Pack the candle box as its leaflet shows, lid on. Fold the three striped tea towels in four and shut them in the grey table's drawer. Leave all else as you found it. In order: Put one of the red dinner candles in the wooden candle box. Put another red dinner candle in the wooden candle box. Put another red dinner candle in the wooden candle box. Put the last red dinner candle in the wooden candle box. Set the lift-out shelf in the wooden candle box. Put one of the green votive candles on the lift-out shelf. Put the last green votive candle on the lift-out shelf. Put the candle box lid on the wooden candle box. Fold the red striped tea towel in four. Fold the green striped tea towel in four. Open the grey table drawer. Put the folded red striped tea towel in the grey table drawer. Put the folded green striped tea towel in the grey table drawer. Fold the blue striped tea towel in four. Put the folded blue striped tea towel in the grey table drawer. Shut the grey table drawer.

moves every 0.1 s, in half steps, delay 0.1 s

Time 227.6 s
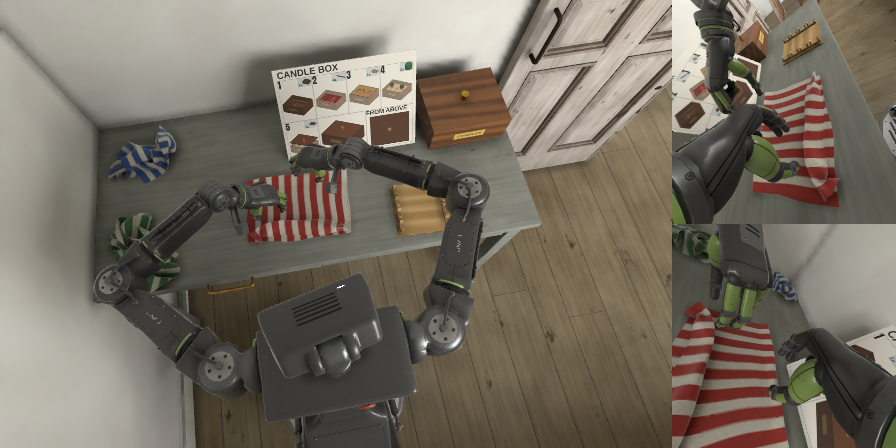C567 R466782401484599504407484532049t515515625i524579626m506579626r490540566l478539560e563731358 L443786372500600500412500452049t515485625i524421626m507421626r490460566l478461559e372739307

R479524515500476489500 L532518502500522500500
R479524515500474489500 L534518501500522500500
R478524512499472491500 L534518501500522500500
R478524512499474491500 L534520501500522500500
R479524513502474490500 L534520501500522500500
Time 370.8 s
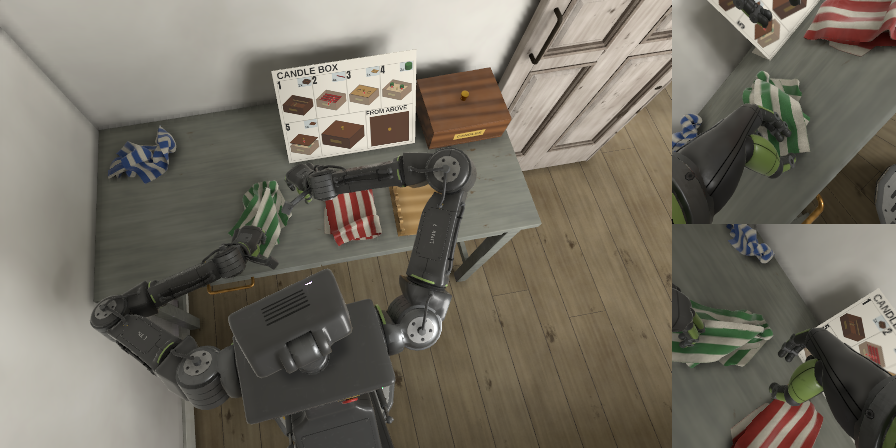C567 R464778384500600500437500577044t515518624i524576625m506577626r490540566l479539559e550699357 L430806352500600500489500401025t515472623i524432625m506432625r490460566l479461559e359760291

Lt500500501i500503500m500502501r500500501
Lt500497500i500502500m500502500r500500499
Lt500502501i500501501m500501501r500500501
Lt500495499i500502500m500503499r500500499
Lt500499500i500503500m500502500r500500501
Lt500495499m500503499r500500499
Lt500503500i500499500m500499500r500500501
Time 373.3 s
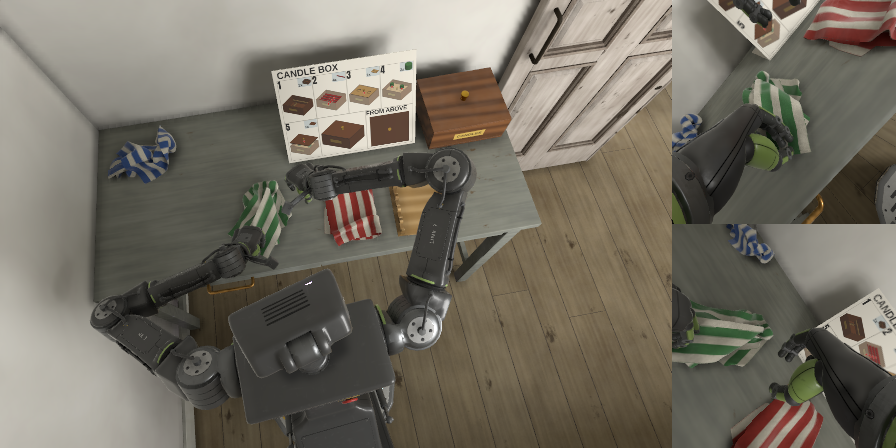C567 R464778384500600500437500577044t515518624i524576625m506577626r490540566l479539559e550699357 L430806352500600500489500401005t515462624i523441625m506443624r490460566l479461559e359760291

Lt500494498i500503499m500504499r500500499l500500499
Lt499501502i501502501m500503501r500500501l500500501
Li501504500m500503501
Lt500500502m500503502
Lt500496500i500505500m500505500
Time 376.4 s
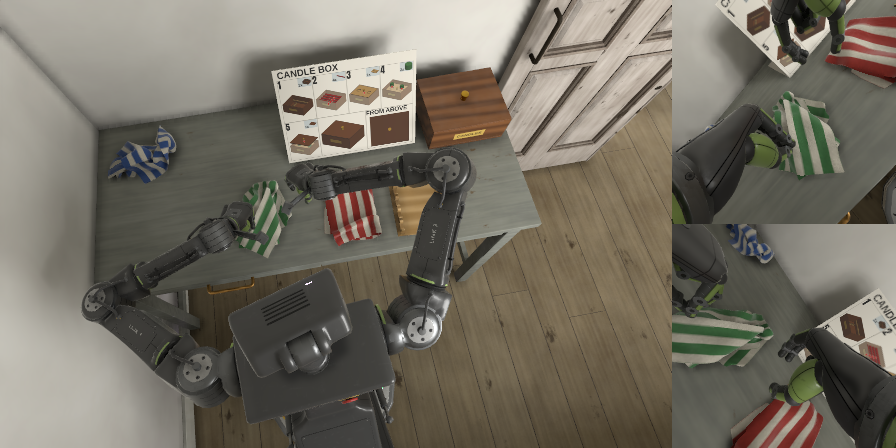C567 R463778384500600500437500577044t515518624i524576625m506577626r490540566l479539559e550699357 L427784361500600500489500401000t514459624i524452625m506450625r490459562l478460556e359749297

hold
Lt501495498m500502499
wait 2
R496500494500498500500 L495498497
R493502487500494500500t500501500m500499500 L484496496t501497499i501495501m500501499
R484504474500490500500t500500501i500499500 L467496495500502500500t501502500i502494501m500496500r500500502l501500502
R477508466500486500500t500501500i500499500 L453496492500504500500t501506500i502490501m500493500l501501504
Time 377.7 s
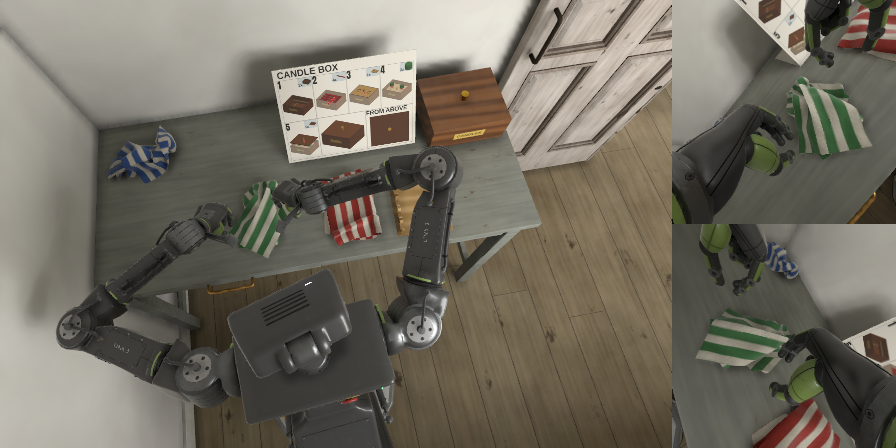C567 R453782370500600500422500563041t515519624i524575625m506575625r490540566l479539559e541701359 L406784359500600500484500401020t515471624i525435626m506437625r490459565l478461559e350743277

R465512453500480500500t499500500i500501500m500499500r500500501 L433496491500506500500t500505501i499496500m500495501r500501501
R466516456500482500500t500505499i500497500m500497499r500500499 L439496492t500507500i500493500m500493500
R464522460499484502500t500499500i500499500m500501500r500500501 L448494492502502501500t500505501i499495500m500494500
R462526469499488502500m500501500 L465496494502502501500
R461530476500490500500m500501500e452524507 L479498496500502500500
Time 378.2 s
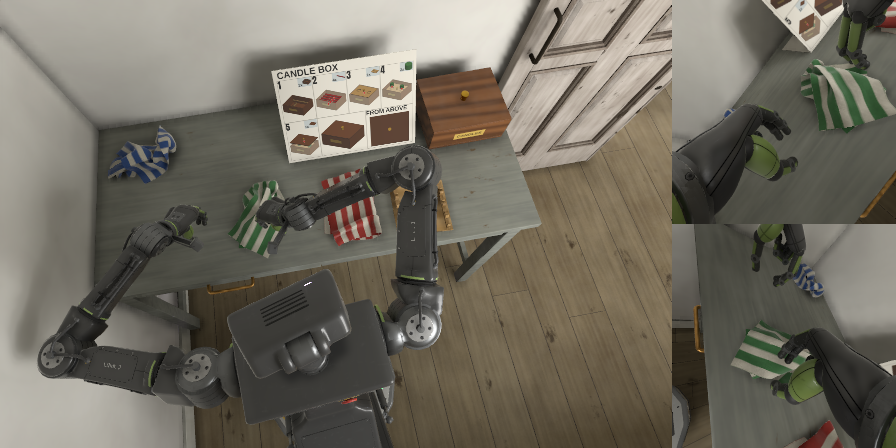C567 R442788358500600500413500549036t515522624i523573625m506573625r490540566l479539559e530705362 L389783357500600500480500402040t515481624i524426625m506426625r490460566l479461559e347740266

R461532476502490501500e453532508 L492498498
R461534476501490503500e461554512
R470540480499492502500e472554511
R481546488500496500500r500500499e474550507
R492544494e491556509
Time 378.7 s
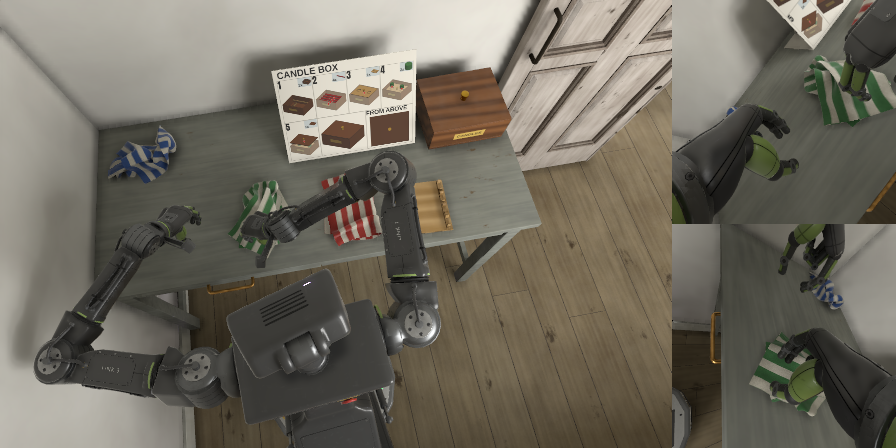C567 R432798353500600500409500542038t515521624i524573625m506573625r490540567l479539559e520717364 L387783357500600500479500402042t515482625i523425625m506425625r490460566l479461559e347740265

R498540495e500560509
R503532499e502544505
R503518499
hold
R505504498500500500500m500501501
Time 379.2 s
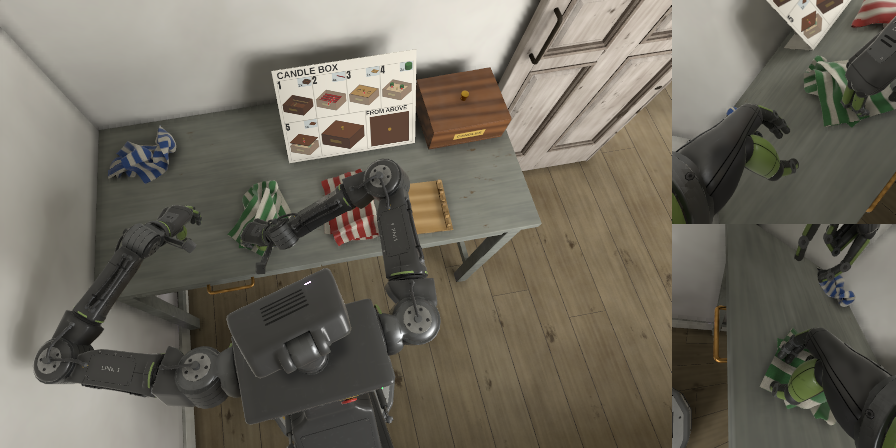C567 R431806352500600500409500541037t515521624i523573625m506573624r490540566l479539559e520726365 L387783356500600500479500402042t515482625i523425625m506425625r490460566l479461559e347739265

hold
hold
Rm500502501
R503506499t500508499i500497500m500498500r500500499
Rt501517497i499493499m500494499r500500497l501501498
R505506498t502523494i499489498m500491498
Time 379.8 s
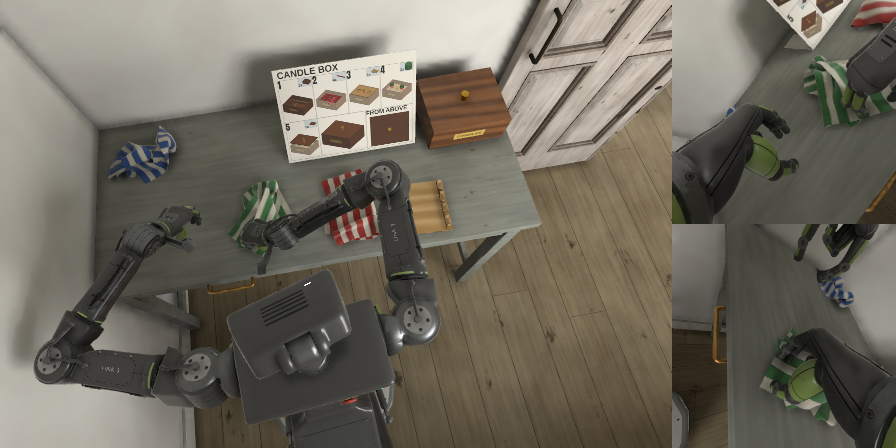C567 R431807353499600500409499541028t515528623i523570625m506570624r490540565l479539559e520727365 L387783356500600500479500402042t515482625i523425625m506425625r490460566l479461559e347740265

Rt502518495i499489498m500491498r500500497l501500497
Rt501512496i500491498m500492498r500500497l500500498
Ri500494499m500494499l500500498
Rt500503500r500500497l500500498
Rt499498502i500499501m500499501l500501498
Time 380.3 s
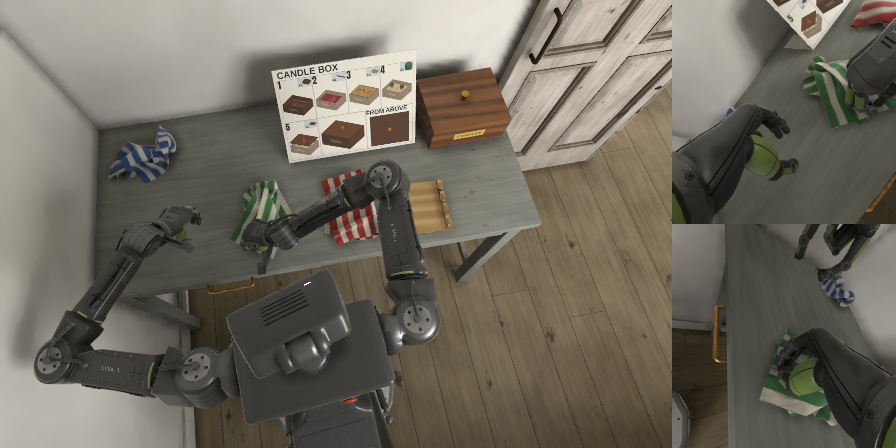C567 R431807353499600500409499541000t517547618i523558622m506559621r490540560l479540555e520727365 L387783357500600500479500402042t515482625i523425625m506425625r490460566l479461559e347740265

Rt498484506i501505503m500505504r500500506l500499505
Rt498486506i501504503m500503504
Rt499496502i501504501m500503502r500501505l500499504
Rt501510498i500499500m500498500r500501498l500501498
Rt502519493i499495498m500494498r500500497l501500497
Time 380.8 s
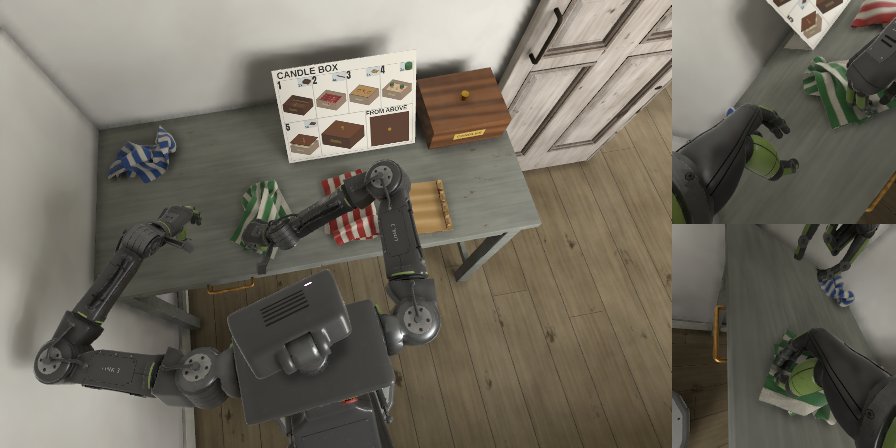C567 R431807352499600500409499541005t515539623i523559624m506559623r490540565l478539559e520727365 L387783356500600500479500402042t515482625i523425625m506425625r490460566l479461559e347739265

Rt502517493r500500497l501501497
Rt501512494i499495498m499495498r500500497l501501498
Rt501511495m499495498l501501498
Rr500500497l500500498 L503496499
Ri500495499r500500497l500500498
Rl500500498
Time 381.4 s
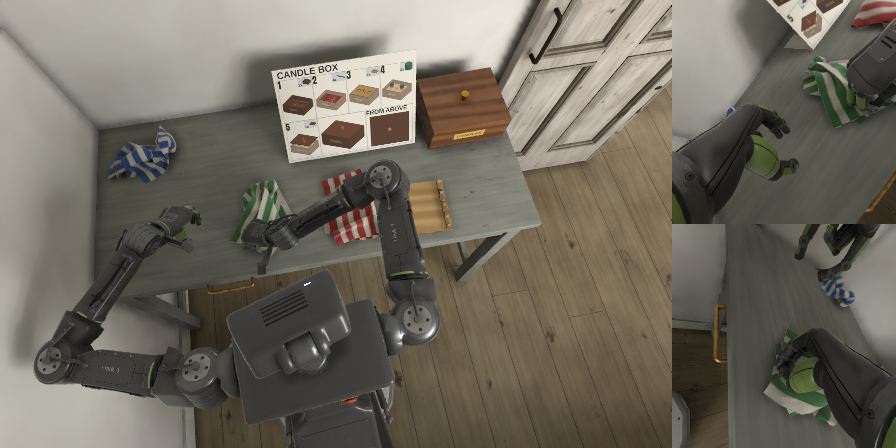C567 R431807352500600500409499541000t516548620i522556623m506556622r491540560l479540554e520727365 L387783356500600500479500402042t515482625i523425625m506425625r490460566l479461559e347739265

Rm500495498r500501497l500501498
Rt502510496i499495498m500494498
Rl500501499
Rr499501499l500501499
Rt502510496i499494498
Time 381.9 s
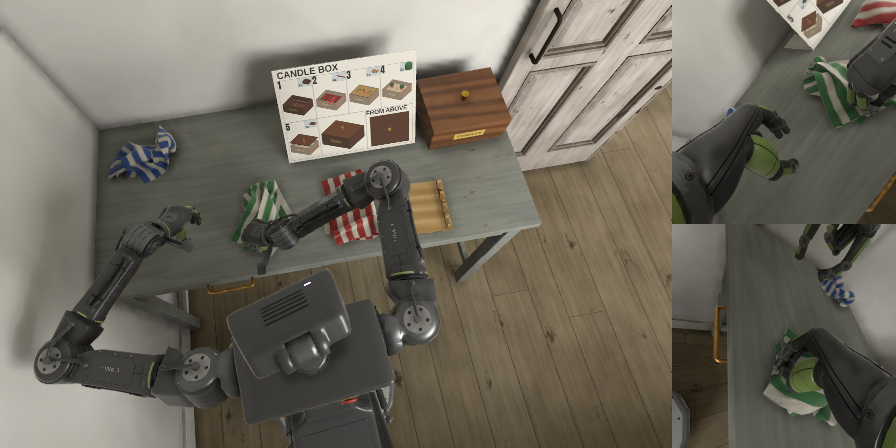C567 R431807352500600500409500541000t516549620i523556623m506554622r491541557l479541552e520727365 L387783357500600500479500402042t515482625i523425625m506425625r490460566l479461559e347739265

Rr499501499
Rm500496499r500501499
hold
R503498499t501510495r500501500
R503492499
R504480502m500496498
R503466504
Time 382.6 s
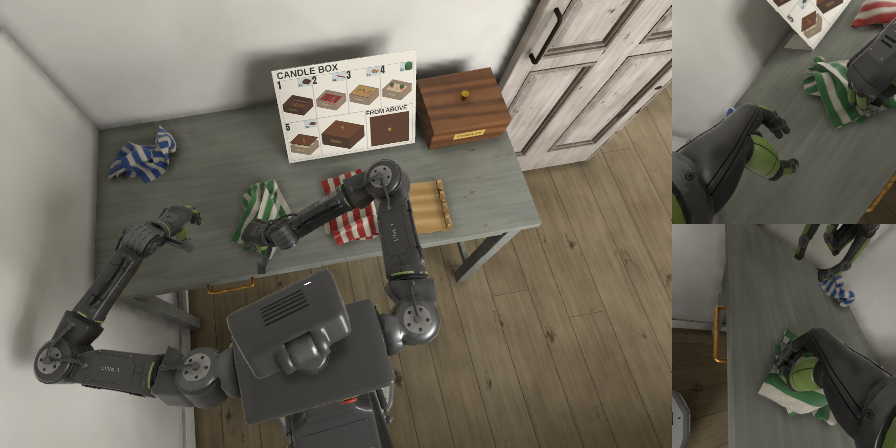C567 R431806353500600500409500541000t516549620i523556624m506553622r490543556l478542551e521725365 L387783357500600500479500402042t515482625i523425625m506425625r490460566l479461559e347739265

R502458505i498493497
R502454510500502500500t499493504i500499501m500500503r500497510l501497509
R502454514500506500500e501464494
R500456518500510500500t499495503m500499502e501466494
R501458521500512500500i500496500m500497500l500500502e501472494
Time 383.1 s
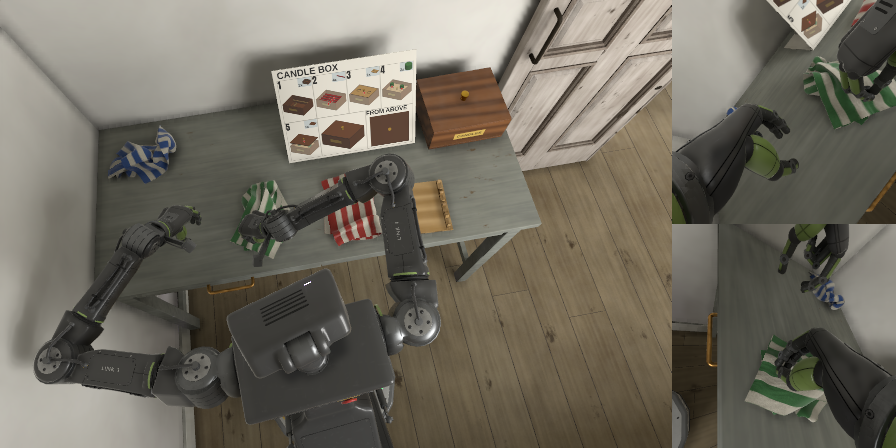C567 R431795356500600500410500544000t516544623i524556625m506553625r490540565l479539559e522716364 L387783357500600500479500402042t515482625i523425625m506425625r490460566l479461559e347740265

R502458523500514500500
R502474514i500496500
Rt500502499i500499499
Rt500504499m500498499r500501498l500501498
Rr500500498l500500498
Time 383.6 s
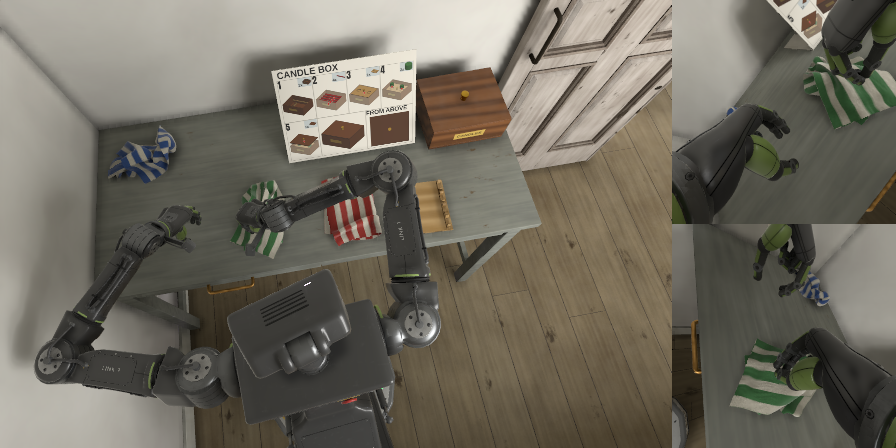C567 R431788360500600500414500551000t516543624i524553625m506551625r490540566l479539560e523713363 L387783357500600500479500402042t515482625i523425625m506425625r490460566l479461559e347740265

R503500499t500501499m500500499
R502502501500498500500t499494501i500504501m500506500r500500501l500500501
R500508504500496500500t499486500i501510500m500513500r500500502
R499512506500494500500t499490501i500506501m500508501
R499514506500492500500t500483500i500515500m500515500
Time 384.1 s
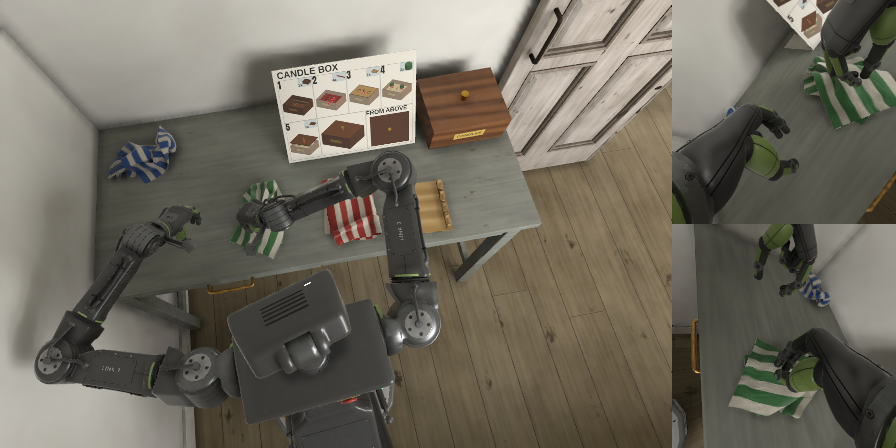C567 R430790360500600500413500549010t515535624i524560625m506560625r490540565l478539559e523714364 L387783357500600500479500402042t515482625i523425625m506425625r490460566l479461559e347740265

R498516508499492502500t500494500i499505500m500505500
R500518509502492501500t500485500i499515500m500515500
R500516509502492501500t500496500i500503500m500504500
R499514506500492500500t500486500i500514500m500514500
R500512504500492500500t500496500i500503500m500503500
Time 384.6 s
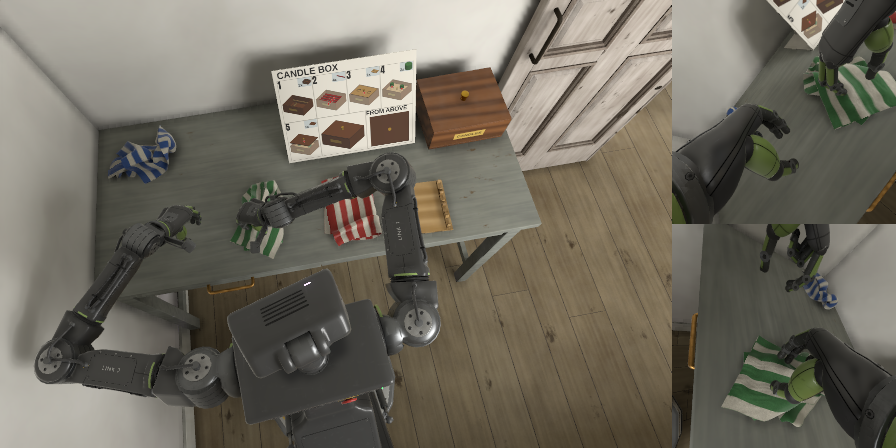C567 R429795363500600500409500542039t515520625i524574626m506574626r490540566l478539559e522718364 L387783357500600500479500402042t515482625i523425625m506425625r490460566l479461559e347740265

R500508504t500485500i500514500m500514500
R501504503t500482500i500517500m500517500
hold
hold
hold
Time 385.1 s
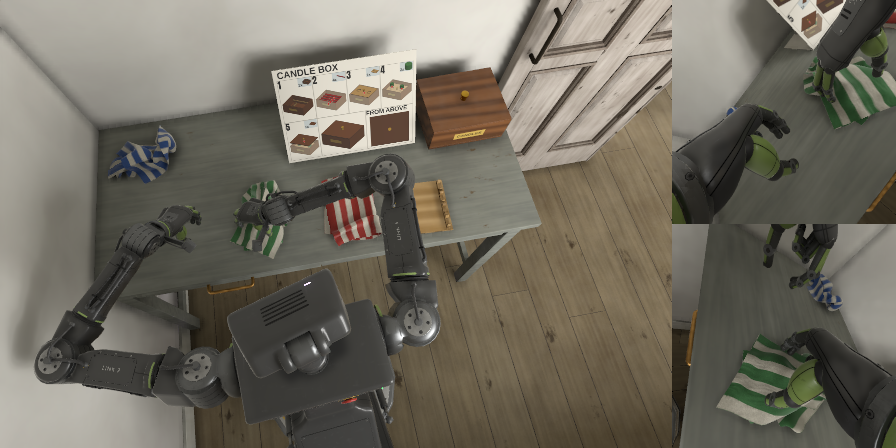C567 R429797364500600500408500539082t515498625i524595626m506595626r490540566l478539559e522719364 L387783357500600500479500402042t515482625i523425625m506425625r490460566l479461559e347740265

hold
hold
R503500499500498500500
R503506499
R502514496
R502518496
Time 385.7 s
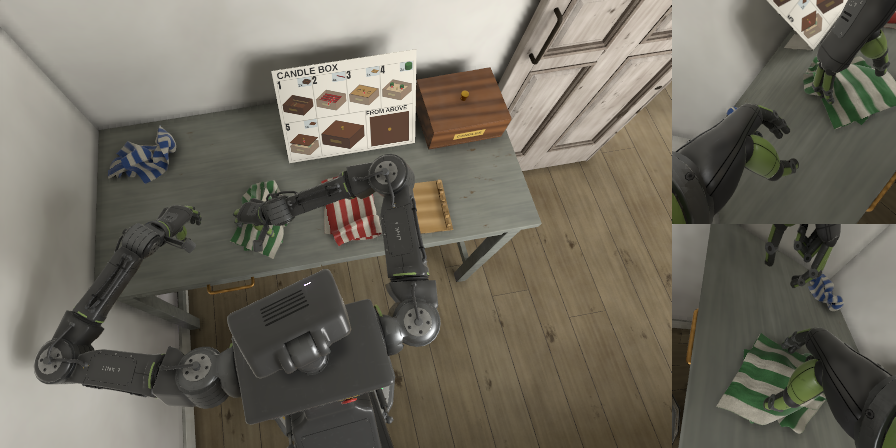C567 R429799364500600500408500538084t515497625i524596626m506596626r490540566l478539559e522720365 L387783357500600500479500402042t515482625i523425625m506425625r490460566l479461559e347740265

R503524499
R504528497e495520502
R502526496e493516501
R501520498e491514500
R501514498
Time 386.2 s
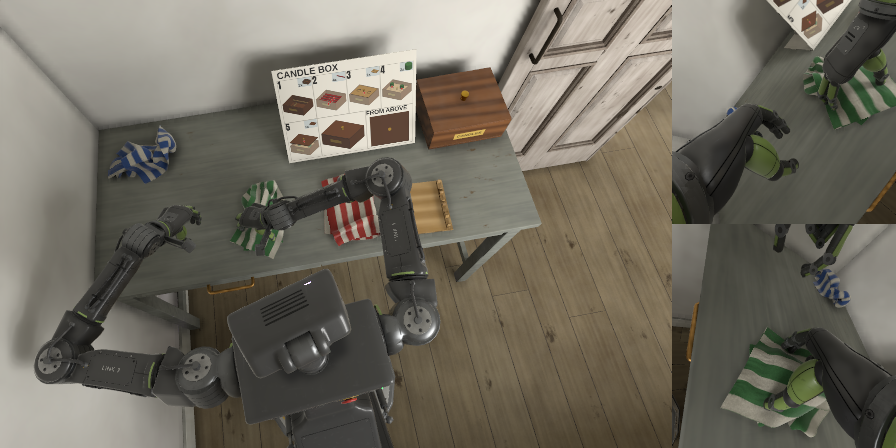C567 R429806364500600500408500538084t515497625i524596626m506596626r490540566l478539559e521725365 L387783357500600500479500402042t515482625i523425625m506425625r490460566l479461559e347740265

R504508497
R504504496m500501500
R506504492500496500500
R510502485498490499500t501500500
R514502476498486499500
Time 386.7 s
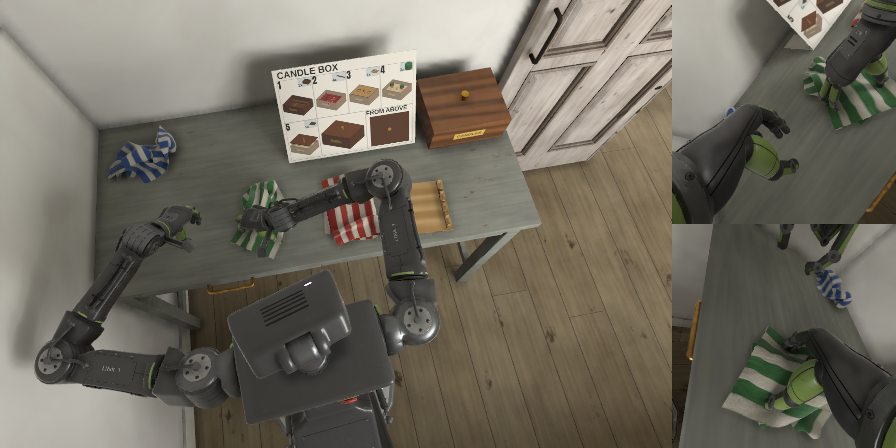C567 R430806362500600500406499535085t514497625i524596626m506598625r490540566l478539559e521725365 L387783357500600500479500402042t515482625i523425625m506425625r490460566l479461559e347740265

R518502473500484500500
R519502471500482500500
R520502470498482499500t501499499
R521502468498482499500m501499500
R520502470498480499500m501498500
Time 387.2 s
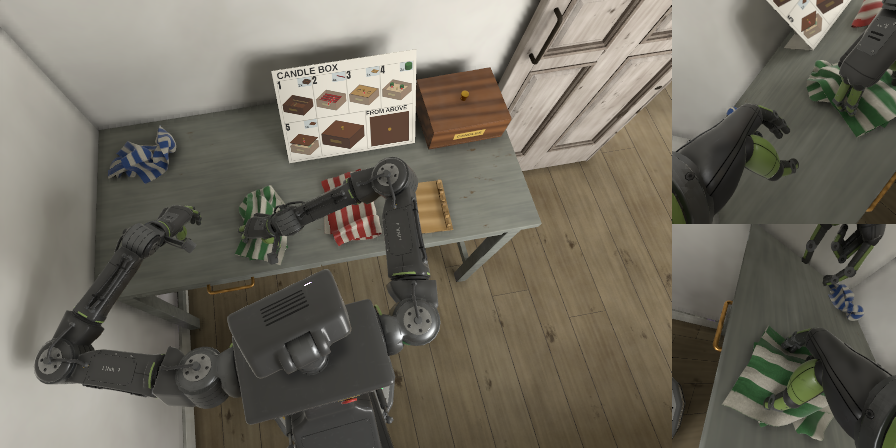C567 R434807355499600501402499520085t515497624i524596626m506598625r490540566l478539559e525724365 L387783357500600500479500402042t515482625i523425625m506425625r490460566l479461559e347740265

R520502470498480499500t501499500e501482498
R520502470498482499500
R520502470501482498500
R522502471501482498500
R522502471498480499500
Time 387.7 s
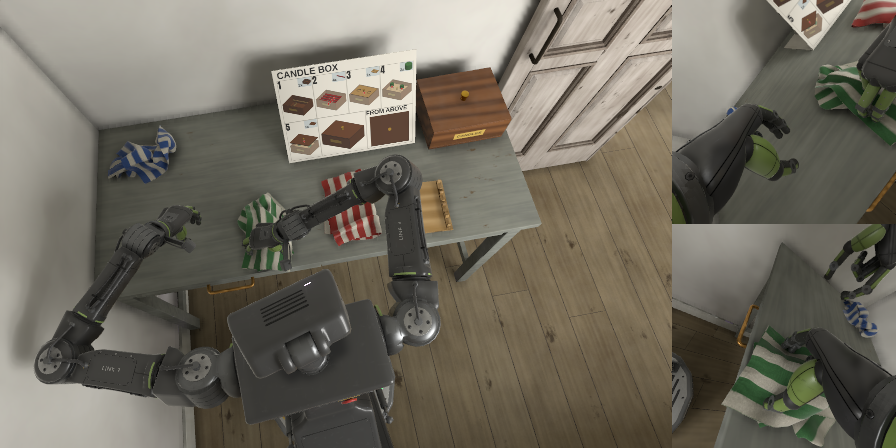C567 R438807348499600501400499502085t515496624i524596626m507597625r490540566l478539559e526720365 L387783357500600500479500402042t515482625i523425625m506425625r490460566l479461559e347740265

R522500471498480499500
R522500471498482499500
R520502474498484499500m500499501
R518502478500486500500
R513500482501490498500t500500501
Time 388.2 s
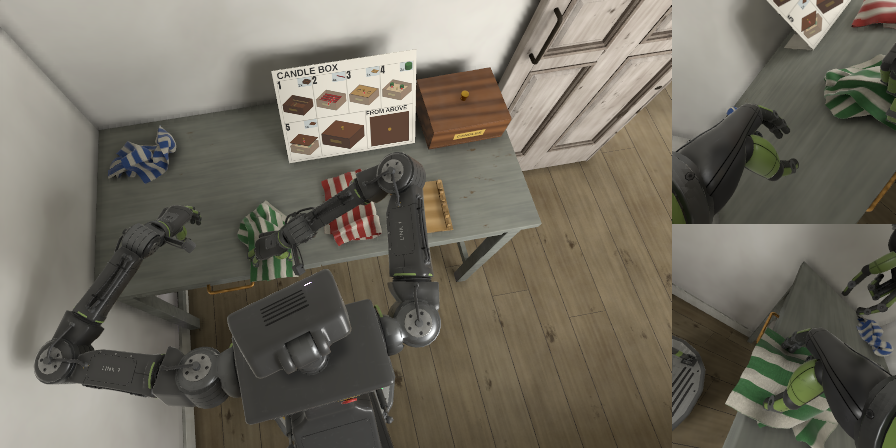C567 R442807341499600500401499486085t515496624i524596626m506597625r490540566l478539559e527717365 L387783357500600500479500402042t515482625i523425625m506425625r490460566l479461559e347740265

R511502488499494497500
R506502492
hold
Rt500505501i500498500m500497500r500500499
Rt500511501i500495501m500495500r500500497l501500497
Rt501515501i500493501m500493500
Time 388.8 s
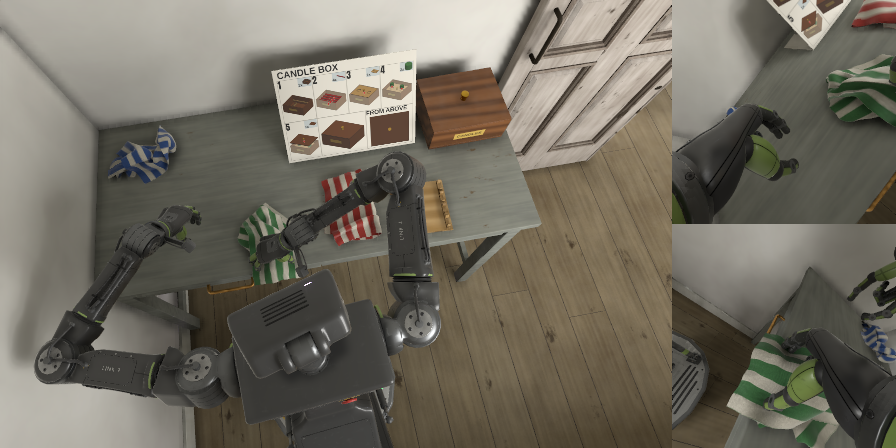C567 R443807340499600500401499484083t515498625i524595626m506596625r490540565l478539559e527716364 L387783357500600500479500402042t515482625i523425625m506425625r490460566l479461559e347740265

Rt501512501r500500497
Rt501506500i500498500r500500497l501500498
Rt501501500m500499500l501500498
Rt500499499i500501499r500500497l500500498
Rt500498499r500501498l500501498
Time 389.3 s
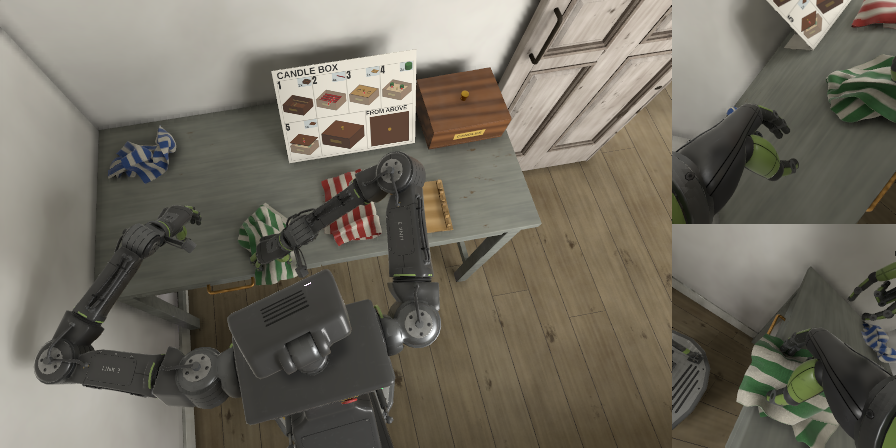C567 R443806340500600500401500483069t515506626i524590626m506591625r490540560l479539555e526715364 L387783357500600500479500402042t515482625i523425625m506425625r490460566l479461559e347740265

Rt500498499l500501499
Rr500501500l500501501
R504498500t500498500r500500501l500500502
R506494501499504502500r500500503
R510482503500508504500r500500504l500500502
R513470505501512507500t501502500i500497500m500496500r500500505l500499504
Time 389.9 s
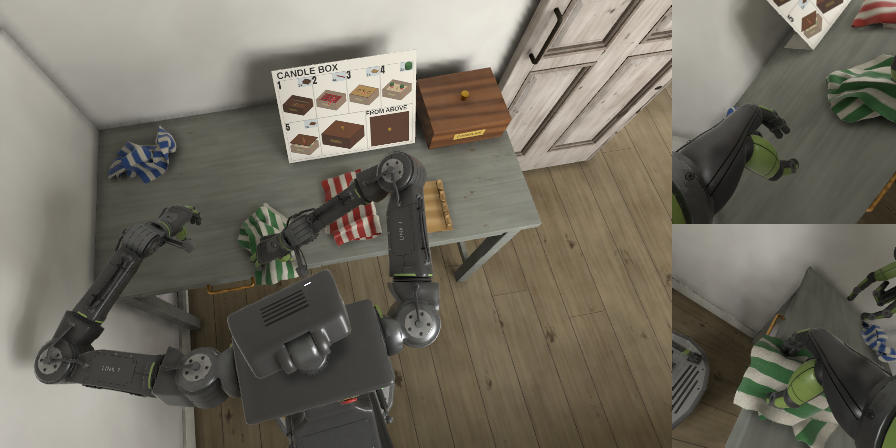C567 R444806340499600500401499485073t514503625i524591626m506591625r490541561l479540555e530716365 L387783357500600500479500402042t515482625i523425625m506425625r490460566l479461559e347740265

R515462505501514507500i500496500m500495500
R515460505498516508500t500506500i500493500m500495500
R513460505498516508500t500508500i500496500m500495500
R513466505499514506500t500506500i500496500m500495500
R512474504500510504500i500495500m500495500
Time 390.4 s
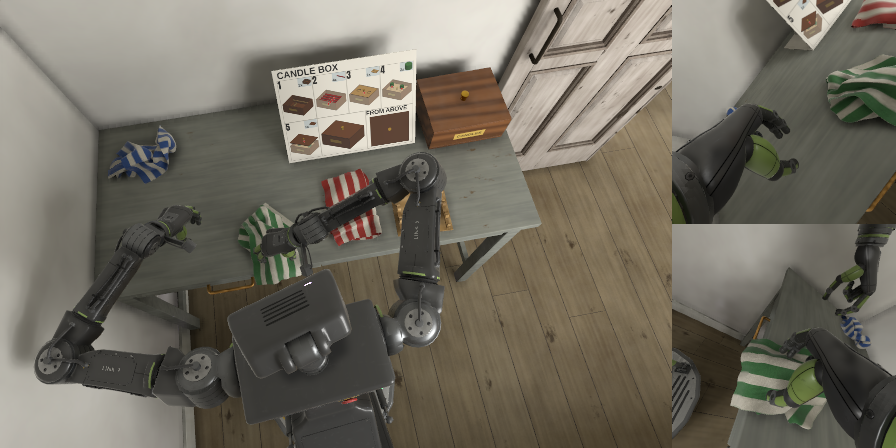C567 R447796342492600500400492500059t515510625i524584626m506584625r490541566l478539559e542718364 L387783357500600500479500402042t515482625i523425625m506425625r490460566l479461559e347740265

R506482501501506503500t500503500
Rt500499500i500500499m501500500
R503498499t500505500i500498500m500497500
Rt500501500i500499500m500499500
Rt500505499i500496500m500497499
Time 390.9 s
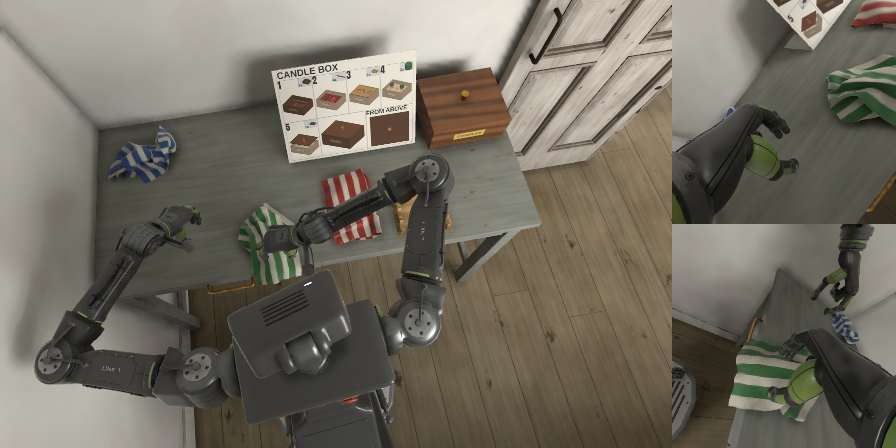C567 R448793343490600500401490503051t515514625i524580625m506579625r490541566l478539559e544718364 L387783357500600500479500402042t515482625i523425625m506425625r490460566l479461559e347740265

Rt500500499i500499500m500501500
Ri500501500m500501500 B494501498
Rt500498500 B480502494
R504496493i500501500 B465504490
B454506486
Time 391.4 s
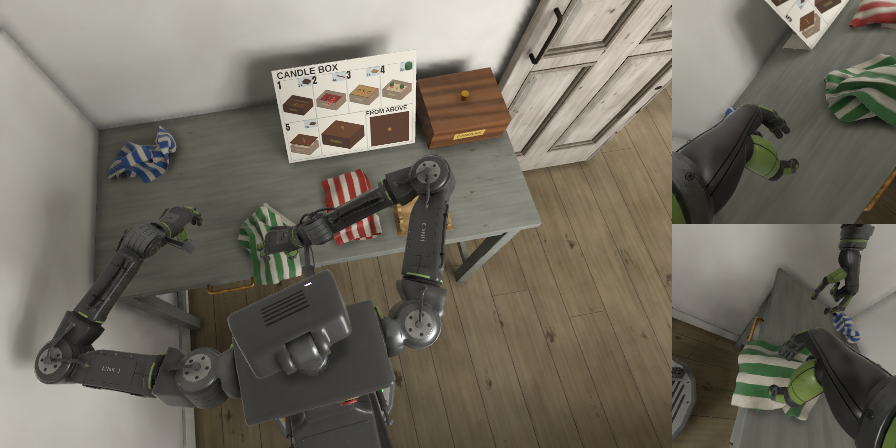C567 R450794339491600500401491505050t515514624i524579625m506579625r490541566l478539559e547718355 L389784354500600499478499402042t515482625i523425625m506424625r490460566l479461559e348740259

B447507484
B445507484
B450506485
B460505487
B473503491
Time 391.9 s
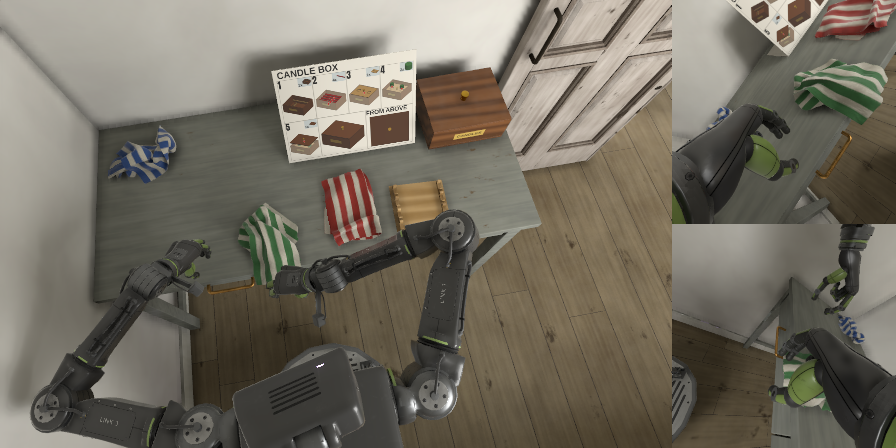C567 R458793310490600502401490510050t515514624i524579625m506579625r490541566l478539559e556718323 L398782328500600501472501404042t515482625i523425625m506425625r490460566l479461559e352740240

B488501497
hold
hold
hold
hold
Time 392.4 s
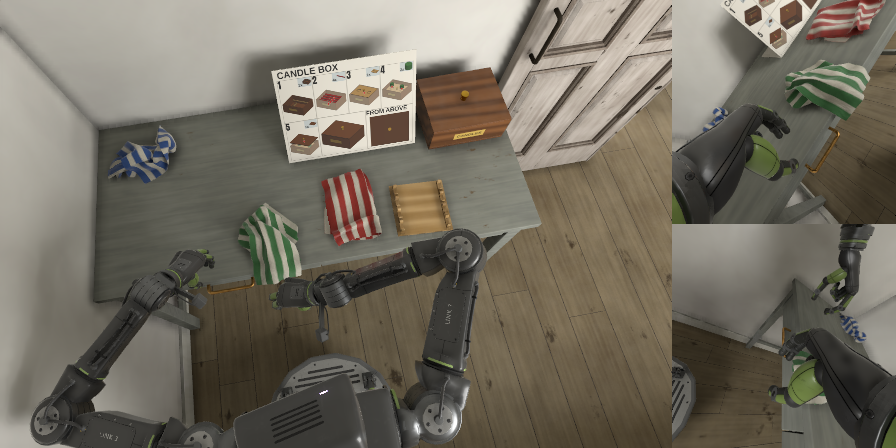C567 R459793307490600501401490511050t515514624i524579625m506579625r490541566l478539559e557718320 L399783326500600500471500404042t515482625i523425625m506425625r490460566l479461559e352740238

hold
hold
hold
hold
R502500501501502503500 L505500498503500499500
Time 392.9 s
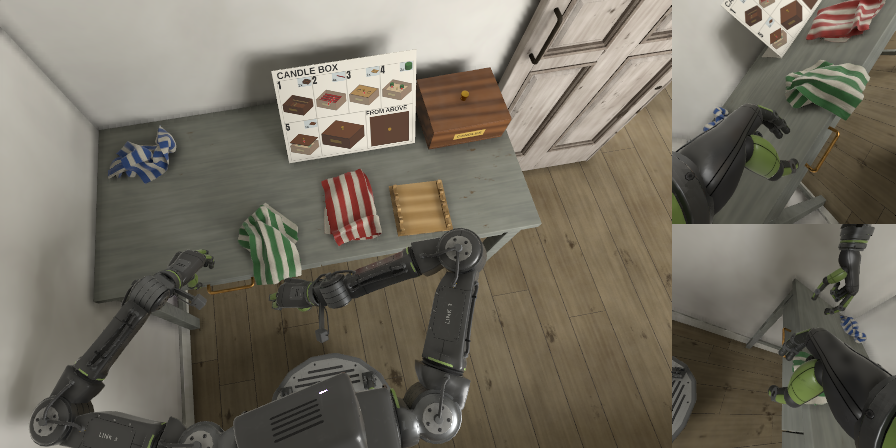C567 R459793306490600501401490511050t515514624i524579625m506579625r490541566l478539559e557718320 L399783325500600500471500404042t515482625i523425625m506425625r490460566l479461559e352740238

R504500500502506505500t500502500 L507502494505498498500m500501500
R507502503502510512500t500506500i500497500m500497500r500500499l501500499 L512506492509498495500
R509506506502514516500t500501500i500500501m500500501r500500501l501500500 L517510490515496491500t500499500i500501500
R510508508503518519500t500505500i500497500m500497500r499500500 L522514489518496488500
R511508511504520521500t500501500i500499500m500499500r500500501l500500501 L523516490518496488500t500498500i501500500
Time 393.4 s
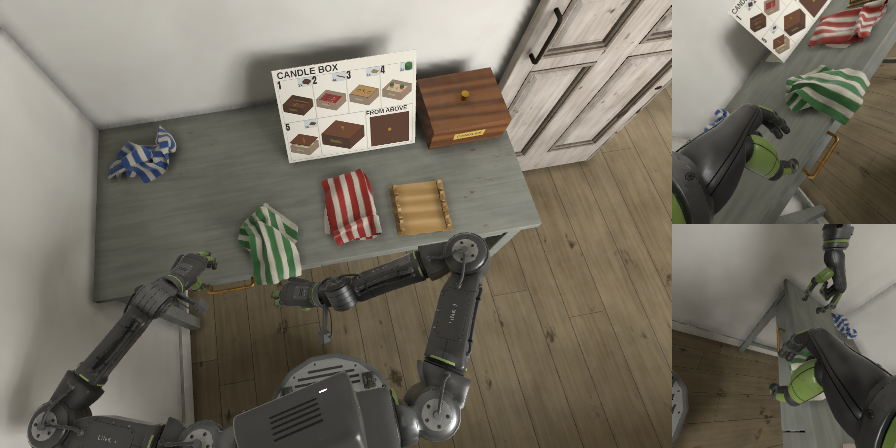C567 R460794308481598504404481520046t515517624i524578626m506578626r490540566l479539559e565731319 L402785324505599509474510404041t515481625i523425625m506425625r490460566l479461559e352740232

R511510511505522524500t500499500 L524516488520496489500t500499500i500501500
R511510511505522524500t499500500i500499500m500499500 L522516487520496487500t500498500i500500501
R509510510504520521500t500499500 L522518487520494487500t500500499i500501500m500501500
R509510510504520521500 L524518488520494487500t500499500
R509512510505522524500t501505500i500497500m500497500r500500499l500500499 L526518489519496486500
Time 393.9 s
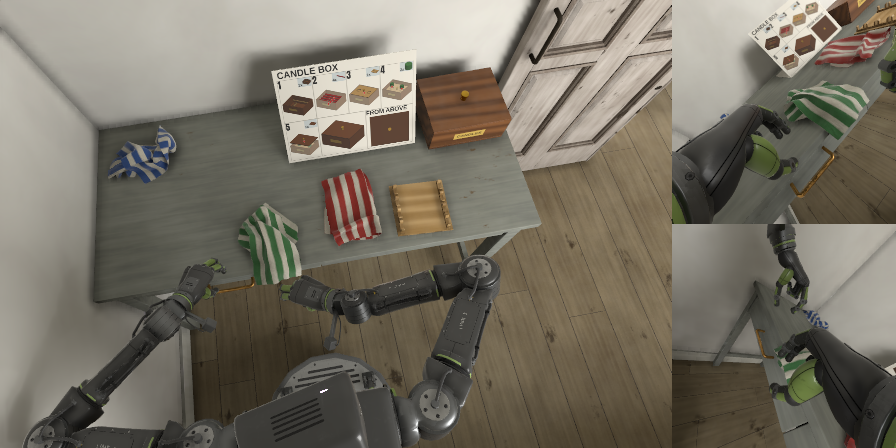C567 R461797312463592513416461537043t515518624i524576626m506576625r490540566l479539560e575753311 L409790322516595528480531407038t515480624i524426626m506426625r490460566l479461559e351741225

R511512511505522524500t500501500i500499500m500499500r499500500l500499500 L524518488519496486500i500501500
R511510511504522523500t500505499i500497499m500497499r500500499l500500499 L524518488520496487500m500501500
R509510510504522521500t499500500i500499500m500499500r500500501l500500501 L524518488520496487500t500498500
R509512510506522522500e509556456 L524518488520494487500t500499500i500501500
R507512509505522524500i500501500 L523518490520494487500t500498500
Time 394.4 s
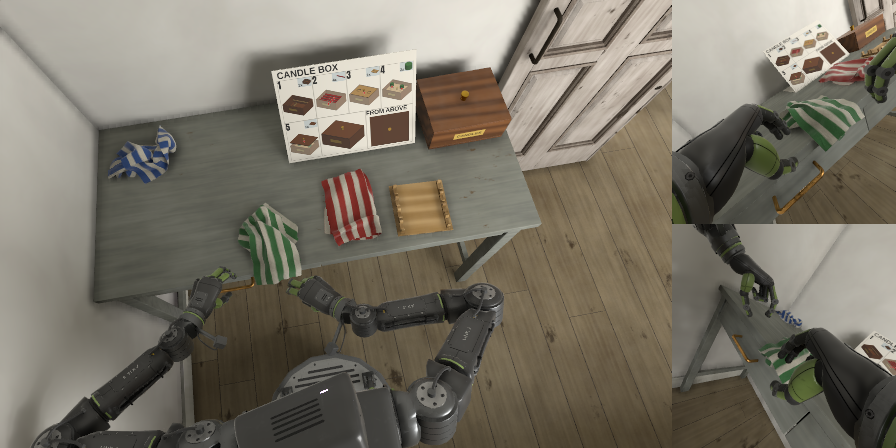C567 R463800315449582526436443551037t515521624i524573625m506573625r490540566l479539559e581770298 L416796320527585546489550414036t515478625i524427625m506427625r490460566l479461559e352748221

R506510511505522524500t501504500i500498500m500498500r500500499l500500499 L523518490520496487500t500500499m500501500
R508510512506522522500t501500500i500499500m500499500r500500499l501500500 L523518490520496487500t500499500e514546486
R509510510504520521500t501505499i500497499m500497499l501500499 L523518490520494489500i500501500
R507512509504520523500t500499500i501500500m501500500l501500500 L525518491520494489500
R506512511505522524500t500504500i500498500m500498500 L525520491520494487500m501501500
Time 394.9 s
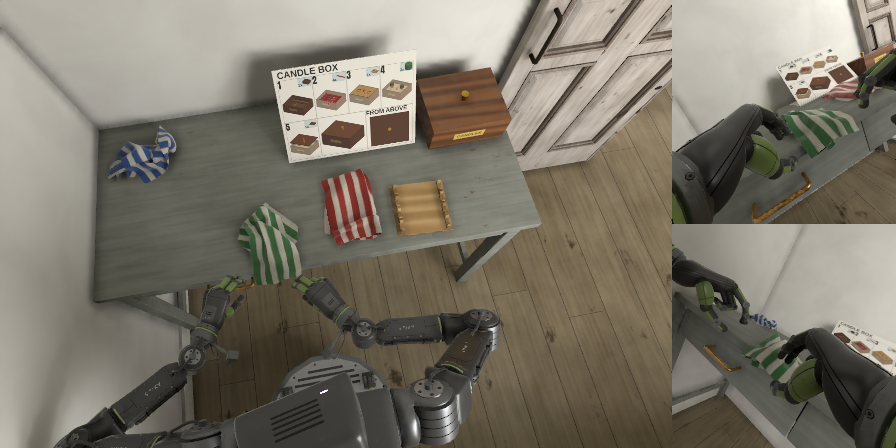C567 R465803319439568541461430559033t516523624i524571625m506571625r490540566l479539559e581784285 L422801318534571562500566425034t515477625i524429625m506428625r490460566l479461559e357762217

R506512511506522522500t499499501i500499501 L523520490520496487500t500499500m501500500
R505508509505520519500t500504500i499498500m500498500 L521518491520496489500i500501500m500501500
R506508507504516517500t500499500i500499500m500500501 L520514493516496492500
R504506506502512512500t500499500i500501500m500501500 L515510495511498494500
R503504503501508507500i500501500 L510506497506500496500
